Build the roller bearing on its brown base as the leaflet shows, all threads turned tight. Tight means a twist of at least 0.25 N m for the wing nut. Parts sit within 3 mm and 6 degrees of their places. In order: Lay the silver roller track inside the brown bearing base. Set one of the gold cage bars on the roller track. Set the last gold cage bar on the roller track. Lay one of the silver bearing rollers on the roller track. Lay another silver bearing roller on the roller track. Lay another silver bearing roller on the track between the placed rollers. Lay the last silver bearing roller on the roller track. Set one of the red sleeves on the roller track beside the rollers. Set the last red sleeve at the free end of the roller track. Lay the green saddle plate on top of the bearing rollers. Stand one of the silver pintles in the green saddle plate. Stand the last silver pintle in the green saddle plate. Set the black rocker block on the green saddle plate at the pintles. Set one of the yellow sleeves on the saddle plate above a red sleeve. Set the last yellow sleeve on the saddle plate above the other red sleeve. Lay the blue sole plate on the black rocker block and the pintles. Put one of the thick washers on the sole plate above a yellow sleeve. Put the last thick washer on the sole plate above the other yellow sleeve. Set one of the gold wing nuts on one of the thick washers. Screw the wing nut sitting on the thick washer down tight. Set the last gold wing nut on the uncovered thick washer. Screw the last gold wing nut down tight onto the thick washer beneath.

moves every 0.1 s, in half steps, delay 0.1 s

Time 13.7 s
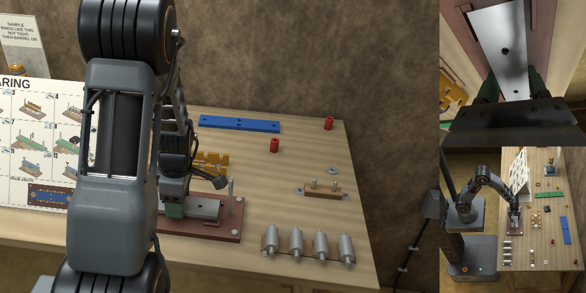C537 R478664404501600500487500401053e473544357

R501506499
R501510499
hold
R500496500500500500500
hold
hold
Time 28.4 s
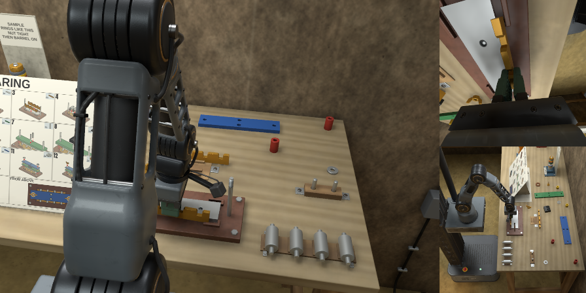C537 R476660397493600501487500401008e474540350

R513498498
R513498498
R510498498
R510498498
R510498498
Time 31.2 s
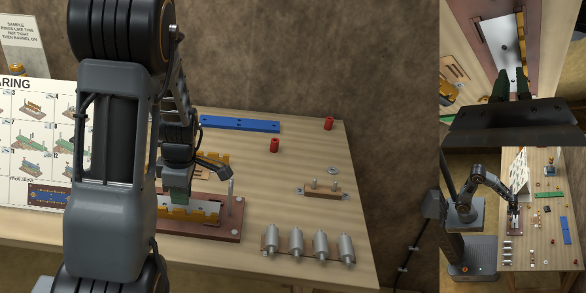C537 R481655405502600500487500401016e474541351

R516500607500500492500
R516502607501500490500
R514502606500498489500
R514502603500498492500
R512504593500500492500
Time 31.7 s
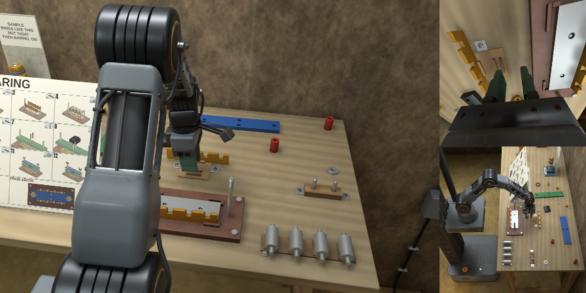C537 R484655434511599498487500401030e474553368

R512504579501500493500
R508502556501500496500
R506502535501500496500
R503502517
hold
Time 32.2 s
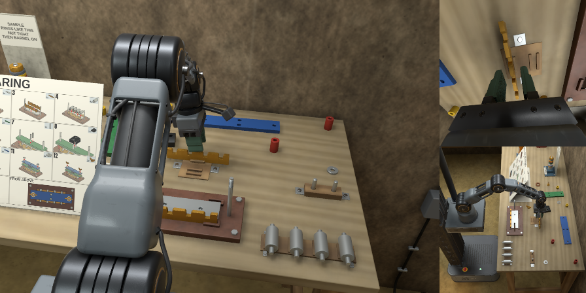C537 R487656452517599498487500401030e474566379

hold
R500498500
R500502500
R499520499
R497538497
R499542499
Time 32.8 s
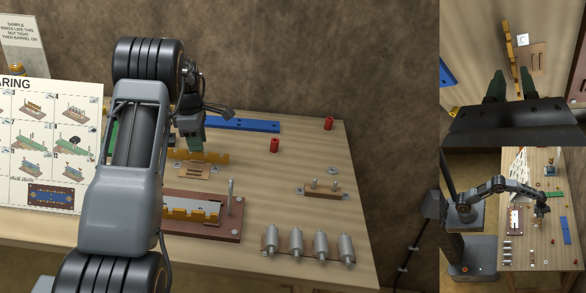C537 R487659453517598499487501401030e474569381

R499534499
R500518500
hold
hold
R501498499500500500470
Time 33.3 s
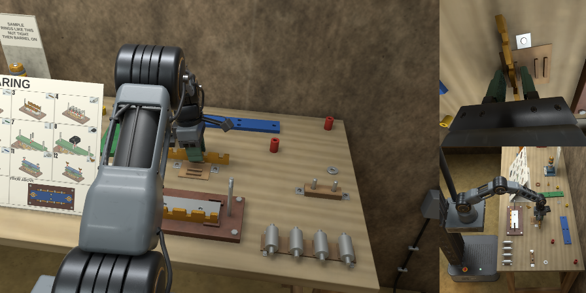C537 R486665453517598499487501401030e474571382

hold
R500500500
hold
hold
hold
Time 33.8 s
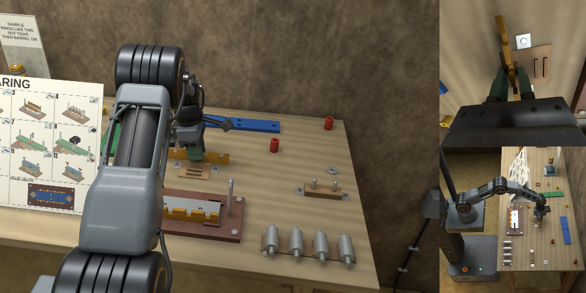C537 R487665453517598498487501401013e474571382

hold
hold
hold
hold
R500478500
R497456494
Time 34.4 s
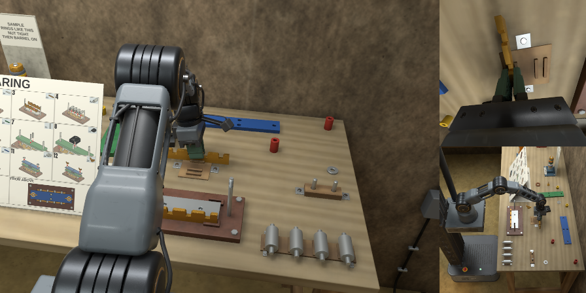C537 R487664453517598498487500401008e474571382

R487450467500500503500
R478458436
R471470413500500503500
R465482402499500504500
R466490398499500504500
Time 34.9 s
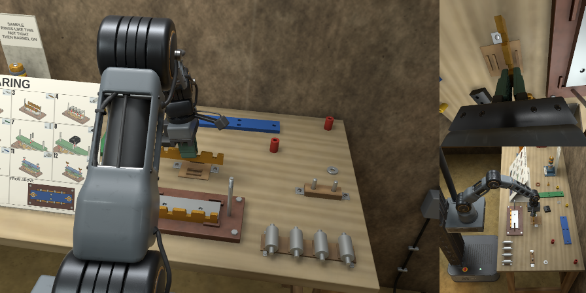C537 R481654438515599499487501401008e472557372

R466490401499500504500
R470494412
R476500429500502503500
R486512457
R492518479
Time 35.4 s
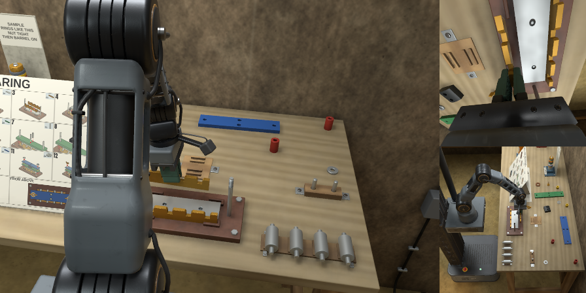C537 R474654415512599499487500401008e469544357

R497514494
hold
hold
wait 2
R500502500
R501506501
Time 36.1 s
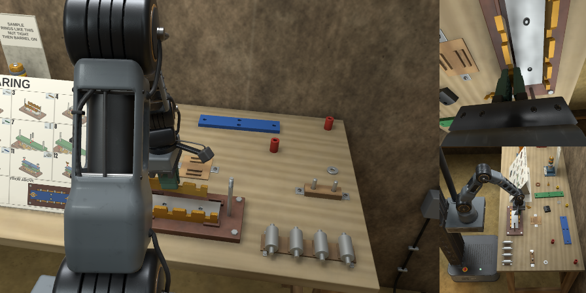C537 R473657414512599499487500401008e469544358

R501508501
R501508499
R501506496
R500504494
R501502493
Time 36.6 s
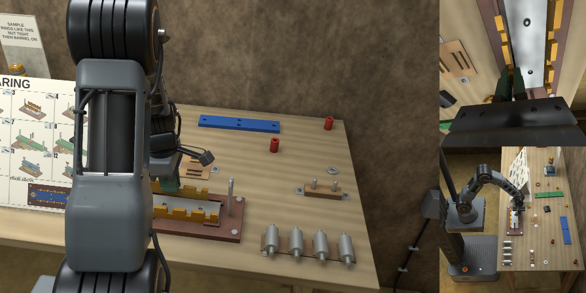C537 R474659413512599499487500401008e469545359

R504500493
R510498495
R511498497
R511498497
R510498498
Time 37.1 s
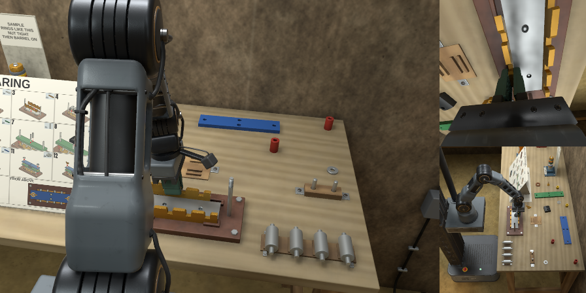C537 R475659412512599499487500401008e469545359

R513498498
R513498498
R510498498
R510498498
R513498498
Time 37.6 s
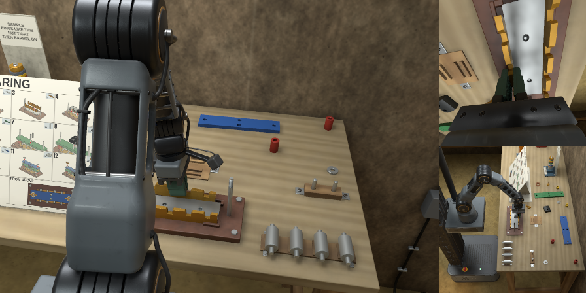C537 R478659412512599499487500401008e471545358

R513498498
R511498500
R510498498
R508500500500500497500
R503502500
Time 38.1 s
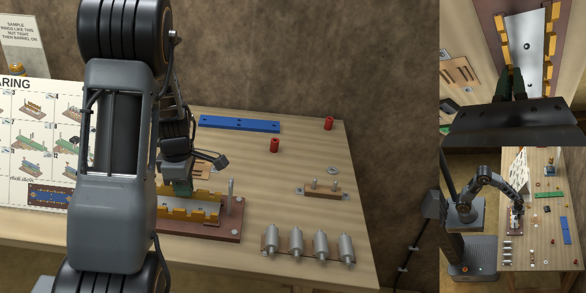C537 R482660411512599499487500401008e472545358

R500504500500500494500
R500504500500500494500
R499504501500500494500
R499504501498500496500
R499502501
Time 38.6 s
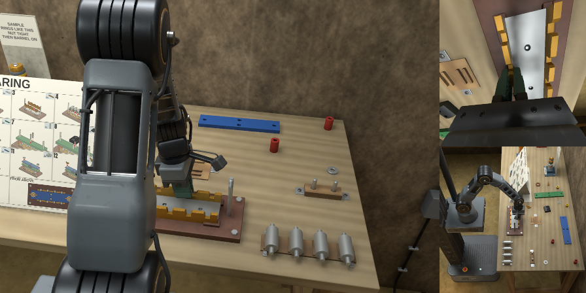C537 R481661412517599498487500401008e471546359

hold
hold
R500500500501500499510
R500500500501500499508
hold
hold
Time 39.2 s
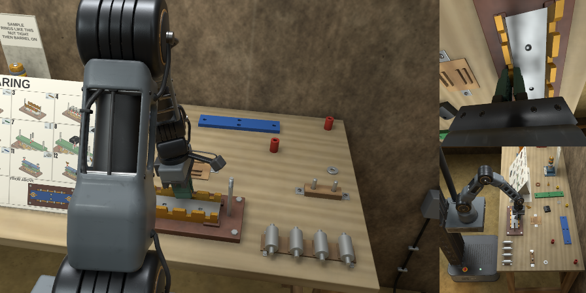C537 R481662412517598498487501401008e471546360

hold
hold
hold
hold
R500482500
R504460496
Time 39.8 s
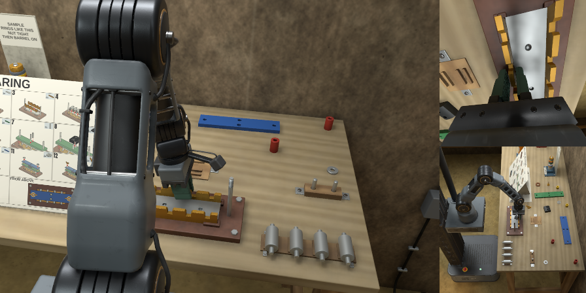C537 R481661412518598498487501401016e471546360

R526448483500500503500
R550450470500500506540
R569458461499500507540
R577468455500500508540
R583478451500500508540
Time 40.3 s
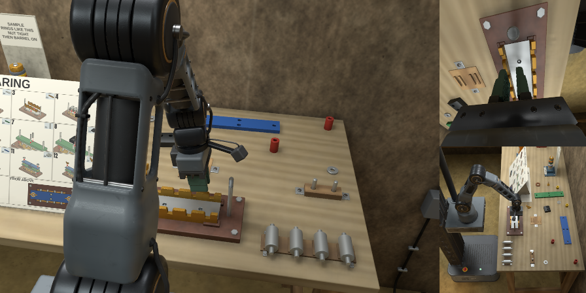C537 R493649405513599498487500401018e475540349

R583488451502500507540
R583500451502500507540
R583512451500500508540
R582524453500500508540
R576534456500500506535
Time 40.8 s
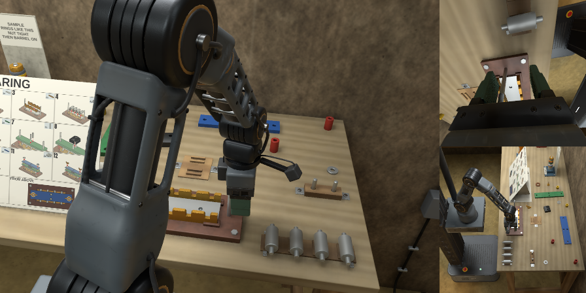C537 R518649391504600500487501401068e486538341

R564538464502500504500
R550536473500500503500
R535528480500500503500
R524518486
R511508494
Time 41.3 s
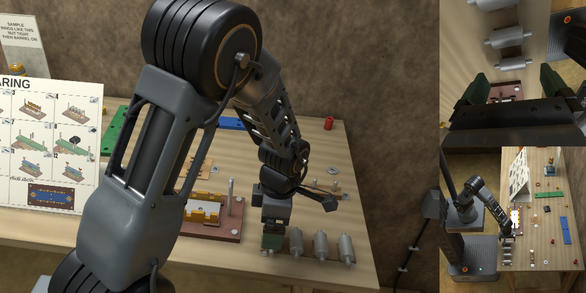C537 R530657384500600501487501401094e495542343

hold
R500500500
hold
R500502500
R497514503499500501500
R496526504
R497534503
